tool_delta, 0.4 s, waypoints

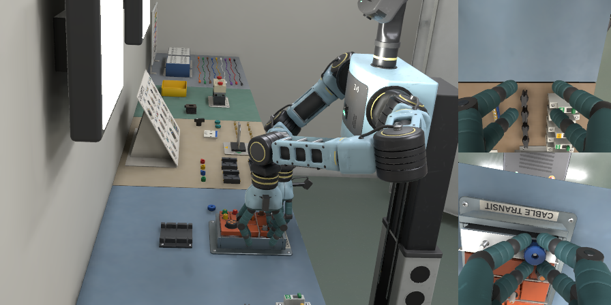R 181 767 1474, 0 100 0, 22 0 -98, 5, tips 18 -11 131, 19 10 131, -19 10 131, -19 -9 131. L 113 670 1204, 0 100 0, 100 0 5, 37, tips 19 27 131, 19 -26 131, -19 -27 131, -19 26 131. Base. Camera 1722, 2 36 93, 100 -6 0

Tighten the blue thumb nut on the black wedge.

R500500493500500500506t500498500i500503500m500502500r500496500 L500500500500500500501t500500500i500500500m500500500r500499500 B500500500
